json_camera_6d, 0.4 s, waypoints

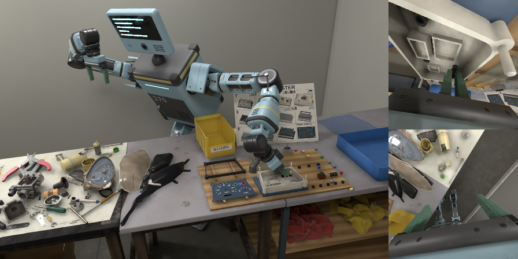R -475 -250 1468, 7 89 45, -81 -22 55, 110. L 378 179 1230, 68 60 42, -16 -45 88, 9. Base. Camera 792, -7 -89 -46
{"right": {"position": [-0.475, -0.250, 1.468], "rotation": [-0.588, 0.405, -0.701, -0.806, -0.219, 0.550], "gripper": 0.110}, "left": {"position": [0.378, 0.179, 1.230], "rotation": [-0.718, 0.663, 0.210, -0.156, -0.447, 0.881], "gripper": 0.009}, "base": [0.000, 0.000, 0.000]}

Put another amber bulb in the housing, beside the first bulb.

{"right": {"position": [-0.475, -0.250, 1.468], "rotation": [-0.587, 0.405, -0.701, -0.806, -0.219, 0.549], "gripper": 0.110}, "left": {"position": [0.378, 0.180, 1.230], "rotation": [-0.716, 0.665, 0.211, -0.155, -0.446, 0.881], "gripper": 0.024}, "base": [0.000, 0.000, 0.000]}
